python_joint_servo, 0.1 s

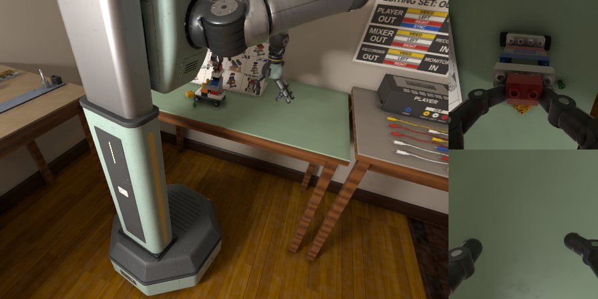R joints 115 45 -127 119 -65 6 -110, 461 -243 816, 0 0 -100, -1 -100 0, 76, tips 0 -48 145, 23 103 129, 0 46 146, -23 103 129. L joints 134 3 -117 120 -49 26 -143, 381 -25 921, 2 0 -100, -98 -19 -2, 25, tips 0 22 144, 23 -86 142, 0 -20 146, -23 -82 144. Torso joints 632. Base. Camera -510 -574 1299, 68 37 -63, 52 -85 7
right.servo_j([2.002, 0.783, -2.212, 2.072, -1.140, 0.107, -1.918])
right.gripper.move(0.076)
right.move_thumb(0.000, -0.048, 0.145)
right.move_index(0.023, 0.103, 0.129)
right.move_middle(0.000, 0.046, 0.146)
right.move_ring(-0.023, 0.103, 0.129)
left.servo_j([2.335, 0.060, -2.039, 2.097, -0.848, 0.448, -2.492])
left.gripper.move(0.025)
left.move_thumb(0.000, 0.022, 0.144)
left.move_index(0.023, -0.086, 0.142)
left.move_middle(0.000, -0.020, 0.146)
left.move_ring(-0.023, -0.082, 0.144)
torso.move(0.632)
base.move(0.000, 0.000, 0.000)

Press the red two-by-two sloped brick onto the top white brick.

right.move_middle(0.000, 0.047, 0.146)
left.servo_j([2.331, 0.057, -2.040, 2.096, -0.847, 0.443, -2.490])
left.gripper.move(0.010)
left.move_thumb(0.000, -0.003, 0.134)
left.move_index(0.023, -0.087, 0.141)
left.move_middle(0.000, 0.017, 0.127)
